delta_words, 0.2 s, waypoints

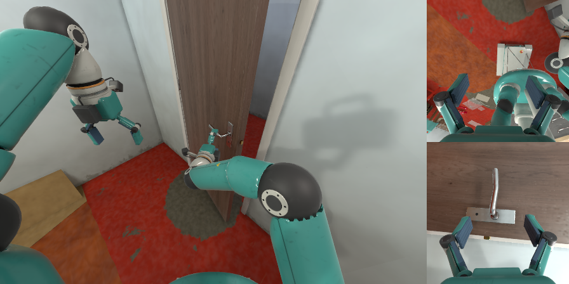R 9 413 492, 29 11 95, -2 -99 13, 89. L -254 253 293, 0 100 0, 100 0 0, 96. Camera 1452, 0 65 76, 100 0 0

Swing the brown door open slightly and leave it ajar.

R right 3 up 3 near 23 tipaway 0 open 7 L right 0 tipaway 0
